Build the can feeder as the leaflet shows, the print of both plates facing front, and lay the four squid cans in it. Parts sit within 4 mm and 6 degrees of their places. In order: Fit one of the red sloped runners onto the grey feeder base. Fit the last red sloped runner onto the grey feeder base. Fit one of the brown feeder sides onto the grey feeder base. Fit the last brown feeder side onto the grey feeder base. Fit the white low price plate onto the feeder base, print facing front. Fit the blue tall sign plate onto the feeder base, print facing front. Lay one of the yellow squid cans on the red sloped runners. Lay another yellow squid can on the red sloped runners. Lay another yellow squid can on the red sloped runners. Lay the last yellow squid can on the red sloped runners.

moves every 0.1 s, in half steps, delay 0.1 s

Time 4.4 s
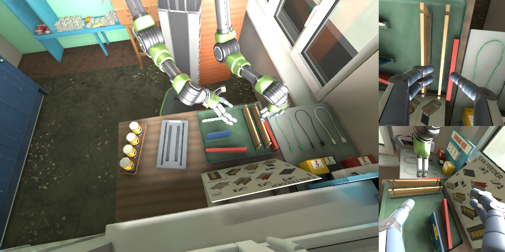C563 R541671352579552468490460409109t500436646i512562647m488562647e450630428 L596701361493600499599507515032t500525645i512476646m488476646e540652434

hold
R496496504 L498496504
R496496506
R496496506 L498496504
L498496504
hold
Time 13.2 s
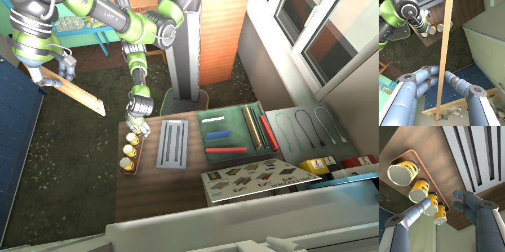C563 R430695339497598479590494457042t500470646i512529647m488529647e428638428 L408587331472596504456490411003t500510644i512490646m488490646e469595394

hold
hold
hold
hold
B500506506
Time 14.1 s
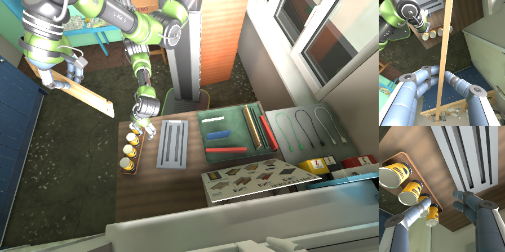C563 R440695337499598479592493461042t500470646i512529647m488529647e437638425 L418587328472596502459491409003t500510644i512490646m488490646e479596393

B500556557
B500561563
Lt500489495i500511495m500511495 B500565568
B499567571
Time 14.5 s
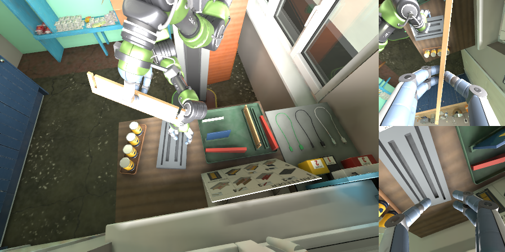C563 R490695329501598479597494476042t500470646i512529647m488529647e471638417 L471588317471596498475491404003t500510644i512490646m488490646e518596391

B499568571
B500566569
B500562565
B500556559
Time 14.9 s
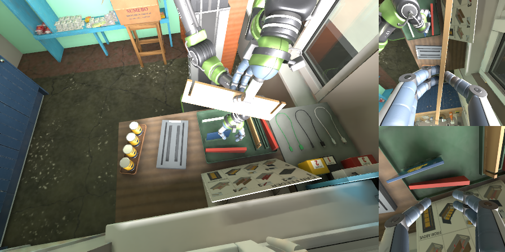C563 R551695332505598480600494496042t500470646i512529647m488529647e514638414 L534587316472596492495490401003t500510644i512490646m488490646e565596398

B500549551
B501540542
B501530532
B501519521
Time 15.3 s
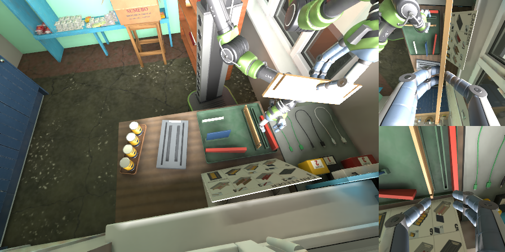C563 R596695343508598480599494512042t500470646i512529647m488529647e547638417 L583587324473596488510490401003t500510644i512490646m488490646e600596410

hold
hold
hold
hold
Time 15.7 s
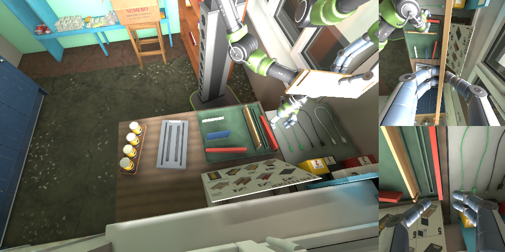C563 R607695346509598481599494515042t500470646i512529647m488529647e554638419 L594587327474596487514490401003t500510644i512490646m488490646e607596413

hold
hold
R504500504
R500508502e502506496 L502508504e502508498
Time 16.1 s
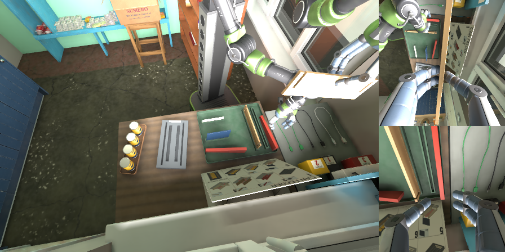C563 R605695346509598481599494515042t500470646i512529647m488529647e554638418 L592587326475596487514490401003t500510644i512490646m488490646e607596413

R498524502e502522496 L496524502e502524498
R496542502e502538496 L494542502e502542500
R498550502e502546496 L496550502e502548500
R500548502e502548496 L500546502e502546498
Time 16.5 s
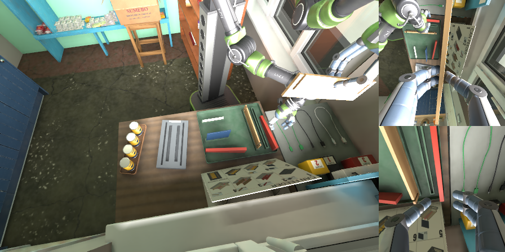C563 R606699346509598481599494515042t500470646i512529647m488529647e554641418 L592591327474596487514490401003t500510644i512490646m488490646e607599413

R500532502e502534496 L502532504
hold
hold
hold
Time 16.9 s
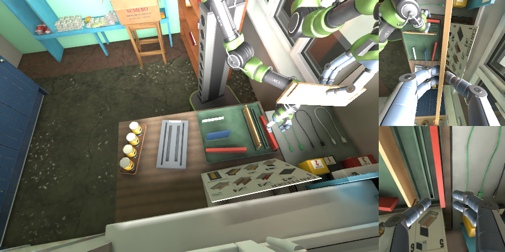C563 R606705345509598481599494515042t500470646i512529647m488529647e554648418 L592597326474596487514490401003t500510644i512490646m488490646e607606413

hold
hold
hold
R500506500
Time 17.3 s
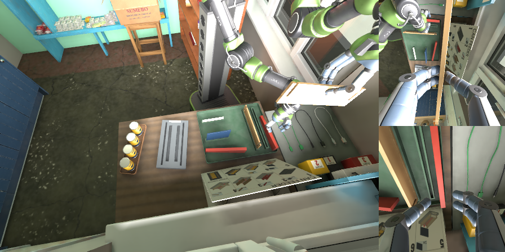C563 R605705346509598481599494515042t500470646i512529647m488529647e554648418 L592597327474596487514490401003t500510644i512490646m488490646e607606413

R500516498
R500534498500498500500
R500544496
R500542498
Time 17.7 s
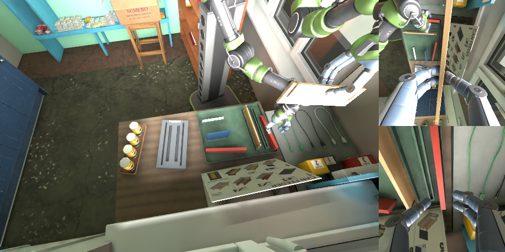C563 R606708345509598481599494516042t500470646i512529647m488529647e554648418 L592597327474596487514490401003t500510644i512490646m488490646e607606413

R500530500
R500518502
hold
hold
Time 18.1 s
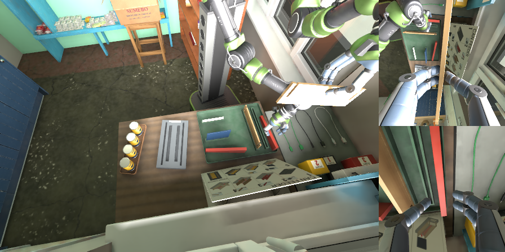C563 R606714344509598481598494516042t500470646i512529647m488529647e555647417 L592597327474596487514490401003t500510644i512490646m488490646e607606413

hold
R500510502t500505500i500496500m500496500
R500520502498498498500i500495500m500495500
R502534502t500505500i500495500m500495500
R500540502t500505500i500495500m500495500
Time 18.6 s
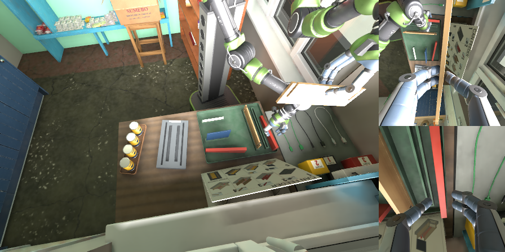C563 R606716344510598481598493517036t500473646i512526647m488526647e555647417 L592597327474596487514490401003t500510644i512490646m488490646e607606413

R500540502500500500500t500505500i500495500m500495500
R500534502t500505500i500495500m500495500
R500522502t500505500i500495500m500495500
R500514502t500505500i500495500m500495500
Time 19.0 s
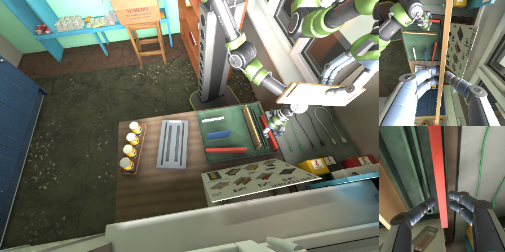C563 R606722344510598481598493517024t500479646i512520647m488520647e556646416 L592597327474596487514490401003t500510644i512490646m488490646e607606413

Rt500505500i500495500m500495500
Rt500505500i500495500m500495500
Rt500505500i500495500m500495500
Rt500504499i500497499m500497499
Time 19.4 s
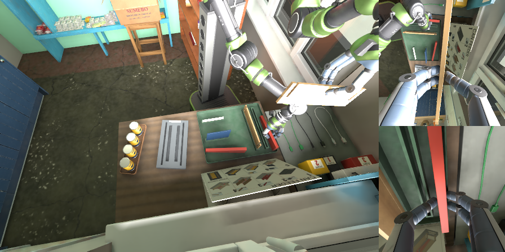C563 R606724344510598481598493517014t500484646i512515647m488515647e557645416 L592597327474596487514490401003t500510644i512490646m488490646e607606413

Rt500510495i500492496m500492496
R498496502t500516492i500487494m500487494
R498486502t500517491i500485493m500486494
R498470504t500516492
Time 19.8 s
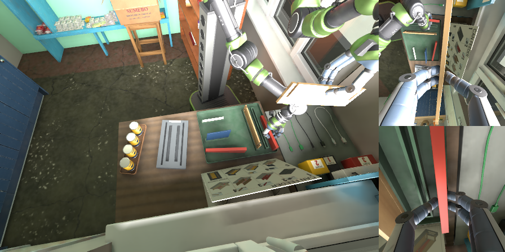C563 R606724344510598481598493517011t500487645i512515647m488515647e557645416 L592598327474596487514490401003t500510644i512490646m488490646e607606413

R496438504t500515493i500485494
R488412502m500486494
R458396495500502500500
R422400489
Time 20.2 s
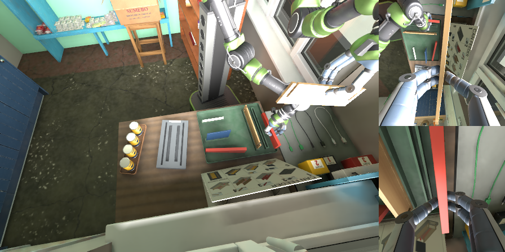C563 R605714344510598481598493517010t500487644i512515646m488514646e555647417 L592597327474596487514490401003t500510644i512490646m488490646e607606413

R383412476500506500500 Lt500490496
R357426461502506500500
R342442447502508500500
R336454439502508500500
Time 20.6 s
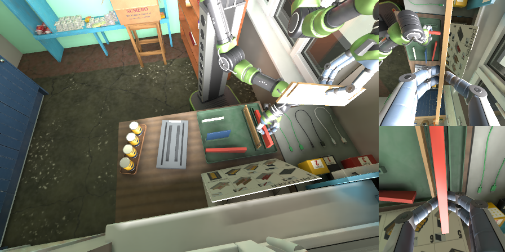C563 R586700339510598481599492514010t500487644i512515646m488514646e545654420 L592597327474596487514490401003t500511645i512491646m488491646e607606413

R334466436
R332474438500508502500
R330482446500508502500
R325486458500508502500
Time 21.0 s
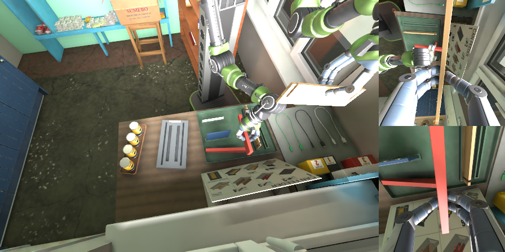C563 R559695328510598481599492510010t500487644i512515646m488514646e534656417 L592598326474596487514490401003t500511645i512491646m488491646e607606413

R323490474500508500500
R320496488
R320500504500506500500
R321504516500506502500
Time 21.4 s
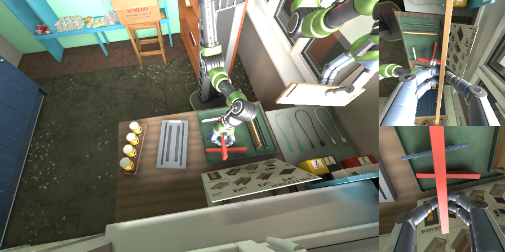C563 R529694323509598482599492506010t500487644i512515646m488514646e523658416 L592598326474596487514490401003t500511645i512491646m488491646e607606413

R321510526500508502500
R323514530500508502500
R323520532500508502500
R325528532502506500500
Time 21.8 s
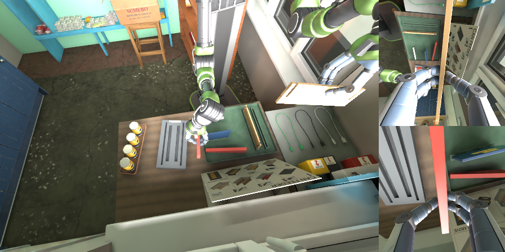C563 R499696326509598481600492502010t500487644i512515646m488514646e513661421 L592597327474596487514490401003t500511645i512491646m488491646e607606413

R329538526502506500500
R337550519500506500500
R366562512500506502500
R398570505
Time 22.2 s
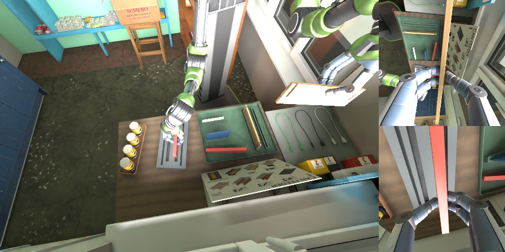C563 R471703330509598482600491499010t500487644i512515646m488514646e504662423 L592597327474596487514490401003t500511645i512491646m488491646e608606413

R440562502
R472546501
R492526502
R498512502
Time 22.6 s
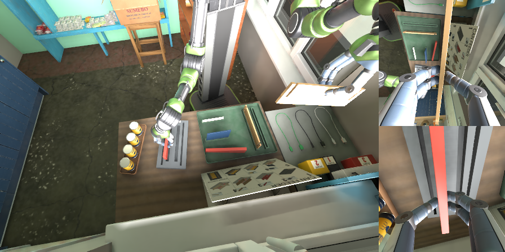C563 R460713330508598482600492497010t500487644i512515646m488514646e500661422 L592598326475596487514490401003t500511645i512491646m488491646e608606413

hold
hold
hold
R506502504502500500500
R508506506504498500500
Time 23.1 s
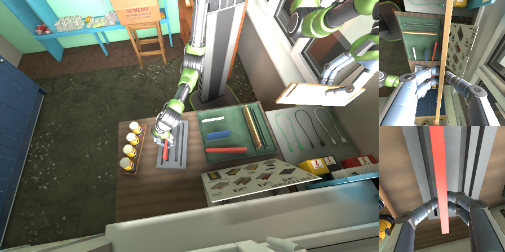C563 R460714330507598482600492497010t500487644i512515646m488514646e500661422 L592598327475596487514490401003t500511645i512491646m488491646e608606413

R508510506
R504510504
R502512502
R502512502
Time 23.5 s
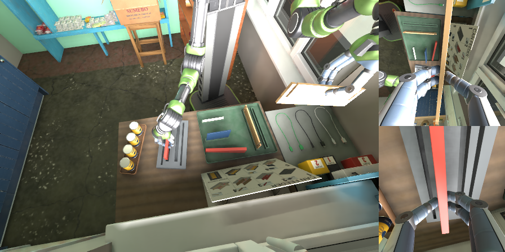C563 R461716330507598484600492498010t500487644i512515646m488514646e500661422 L592598327475596487514490401003t500511645i512491646m488491646e608606413

R502510498
R502508496
R500506496
R500510500498500500500
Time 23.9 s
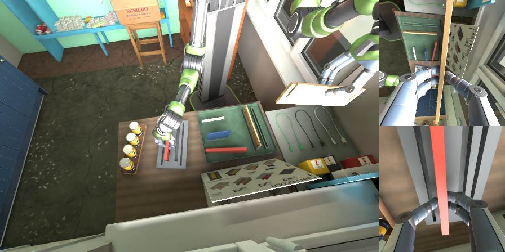C563 R461718330507598484600492498010t500487644i512515646m488514646e500660421 L592597327475596487514490401003t500511645i512491646m488491646e608606413

R500516504
R502522506496500500500
R502524506t500513494i500484493m500485494
R500524506498500498500
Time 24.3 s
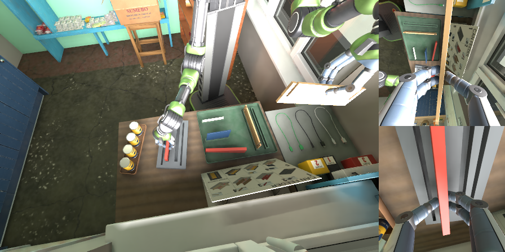C563 R461719329507598482600492498010t500488644i512515646m488515646e500660422 L592597327474596487514490401003t500511645i512491646m488491646e608606413

Rt500514494i500485495m500485495
hold
hold
hold
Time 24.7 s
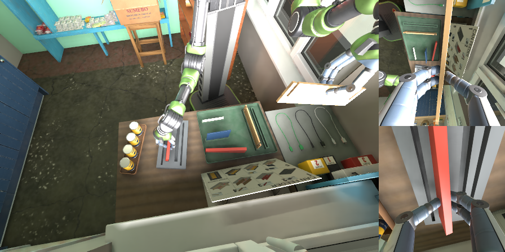C563 R461719329508598480600492499010t500490642i512517647m488518647e500661422 L593597327474596487514490401003t500511645i512491646m488491646e608606413

hold
hold
R492516508500502494500
R488514508500502490500
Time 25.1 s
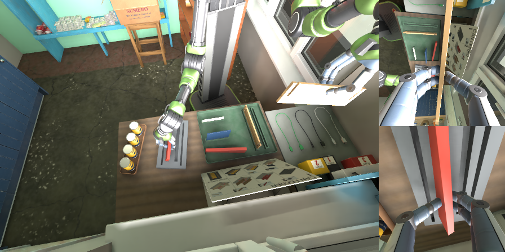C563 R462720329508598481600491499010t500492641i512519648m488520648e500661422 L593597327474596487514490401003t500511645i512491646m488491646e608606413

R486514508500504486500
R486514510500504486500
R488514510500502488500
hold
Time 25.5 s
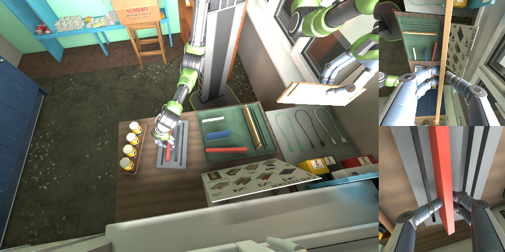C563 R461720329513597480599486498009t500493641i512519648m488520648e498660422 L593597327474596487514490401003t500511645i512491646m488491646e608606413

hold
R494514508502502500500
R496514508
hold
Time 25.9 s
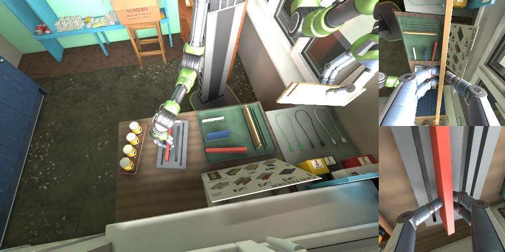C563 R460720329518596479598482498009t500493641i512519648m488520648e497660422 L593597327474596487514490401003t500511645i512491646m488491646e607606413

hold
R496510508
R496504508
R496494508
R498482508
